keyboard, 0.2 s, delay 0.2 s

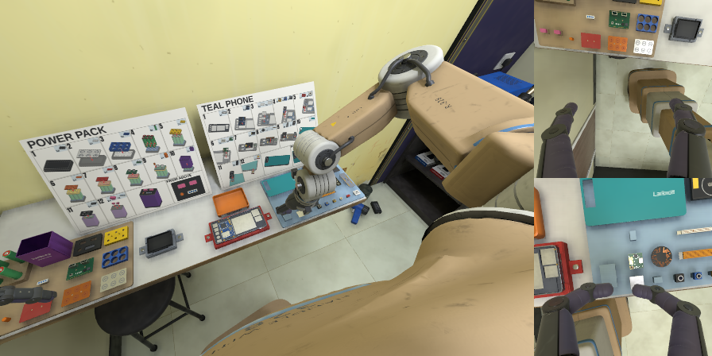R 90 577 350, -6 96 27, 97 0 23, 23, tips 0 -20 130, 0 19 131. L -422 383 34, 0 100 0, 86 0 51, 126, tips 0 75 146, 0 -74 147. Base. Head -30 50. Camera 618, 0 77 64, 100 0 0

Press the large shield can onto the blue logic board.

R> d4 f4 w2 i1 q2
